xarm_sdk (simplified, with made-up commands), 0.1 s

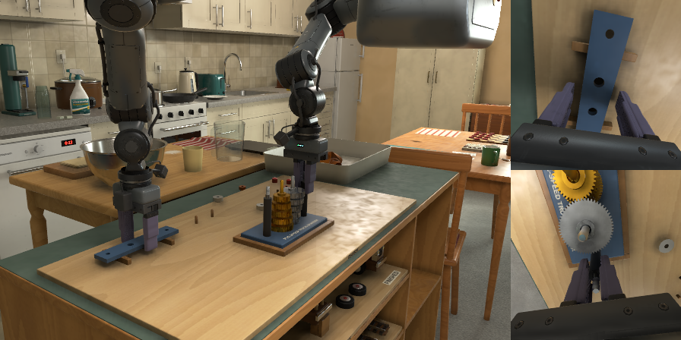R 284 -85 106, 0 0 -100, 100 -1 0, 17. L 487 263 35, 0 0 -100, -100 1 0, 62. Base. Camera -235 882 425, 55 -80 -25, -82 -57 1
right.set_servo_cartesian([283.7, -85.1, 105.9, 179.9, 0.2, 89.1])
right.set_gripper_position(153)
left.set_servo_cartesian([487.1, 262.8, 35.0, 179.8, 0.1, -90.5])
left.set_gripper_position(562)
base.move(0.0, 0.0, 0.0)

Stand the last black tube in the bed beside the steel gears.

right.set_servo_cartesian([283.7, -85.1, 104.9, 179.9, 0.2, 89.0])
right.set_gripper_position(252)
left.set_servo_cartesian([487.1, 263.9, 34.5, 179.8, 0.1, -90.5])
left.set_gripper_position(245)
base.move(0.1, 0.1, 0.0)
